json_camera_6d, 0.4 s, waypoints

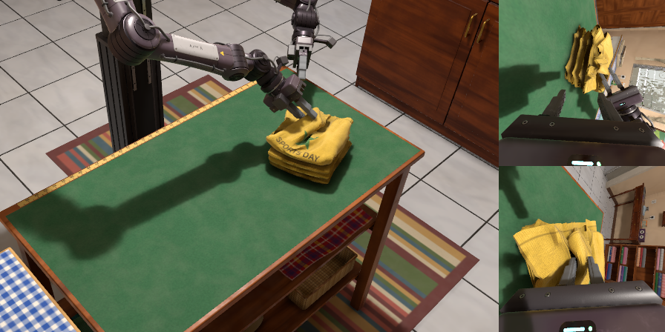R 161 -134 1625, 71 61 34, 63 -35 -69, 22. L 150 -247 1748, -8 94 -32, 2 -32 -95, 61. Base. Camera 1121, 6 -72 -69
{"right": {"position": [0.161, -0.134, 1.625], "rotation": [0.306, -0.707, 0.638, 0.631, -0.351, -0.692], "gripper": 0.022}, "left": {"position": [0.150, -0.247, 1.748], "rotation": [0.996, 0.085, -0.007, 0.020, -0.318, -0.948], "gripper": 0.061}, "base": [0.000, 0.000, 0.000]}

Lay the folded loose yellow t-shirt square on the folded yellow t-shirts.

{"right": {"position": [0.155, -0.130, 1.632], "rotation": [0.305, -0.704, 0.641, 0.625, -0.360, -0.692], "gripper": 0.008}, "left": {"position": [0.151, -0.247, 1.747], "rotation": [0.996, 0.085, -0.007, 0.020, -0.319, -0.948], "gripper": 0.061}, "base": [0.000, 0.000, 0.000]}
